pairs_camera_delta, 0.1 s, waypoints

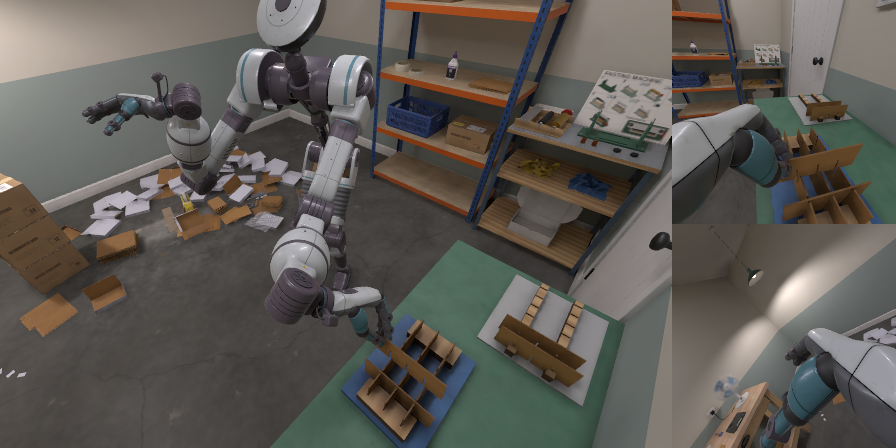R -693 -298 880, -64 67 -38, -76 -47 45, 119, tips 21 -14 152, 30 130 154, 6 130 155. L 106 258 692, 46 83 31, -66 56 -50, 0, tips 21 -48 153, 30 -66 154, 6 -67 154. Base. Camera 793, -3 -74 -67

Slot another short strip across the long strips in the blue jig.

R: position x=+0 y=+0 z=+0 | L: position x=+3 y=+6 z=+2 rotation rx=-0.4 ry=+0.1 rz=-0.5 grip=+1 thumb thumb_x=+2 thumb_y=-16 thumb_z=-6 index index_x=-1 index_y=+11 index_z=-4 middle middle_x=+0 middle_y=+4 middle_z=-2 | base forward=+0 left=+1 turn_left=+0.0
